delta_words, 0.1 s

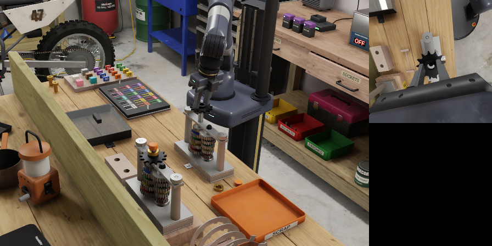R 79 734 1457, -13 98 16, 79 0 62, 31. Base. Camera 959, 1 49 87, 100 -3 0

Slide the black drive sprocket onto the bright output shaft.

R down 4 tipaway 0 close 30
